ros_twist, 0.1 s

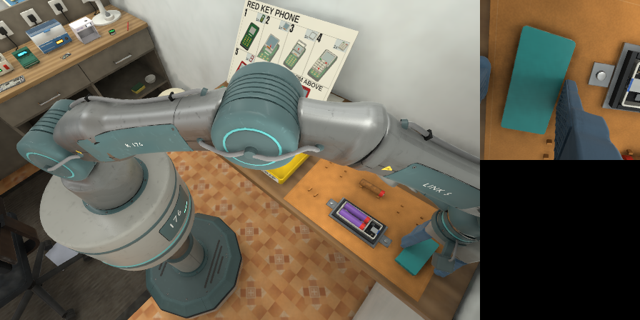R 757 38 22, -9 6 -99, -81 57 11, 62. Base. Camera 485 -205 627, -24 53 -81, 96 25 -11

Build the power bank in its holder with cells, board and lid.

twist: {linear: {x: 0.007, y: 0.006, z: -0.010}, angular: {x: 0.00, y: 0.00, z: 0.00}}
gripper: {position: 0.062}
cmd_vel: {linear: {x: 0.000, y: 0.000}, angular: {z: 0.00}}
